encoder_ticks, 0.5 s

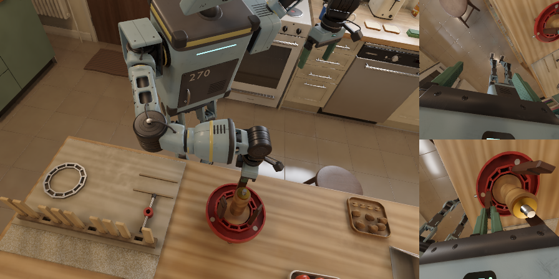R joints 96 21 -83 82 -96 93 10, 517 -91 214, 0 1 -100, 77 -64 0, 9. L joints -2 142 39 108 142 -87 42, 351 251 495, 0 0 -100, 0 -100 0, 110. Torso joints 500. Base. Camera 799 -477 986, -49 36 -79, 50 86 9
3135,2290,1105,2982,950,3111,2165,9,2024,3665,2493,3275,3664,1061,2521,110,500,0,0,2048

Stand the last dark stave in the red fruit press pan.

3133,2291,1104,2986,948,3108,2167,44,2027,3665,2493,3276,3664,1060,2522,110,499,0,0,2048
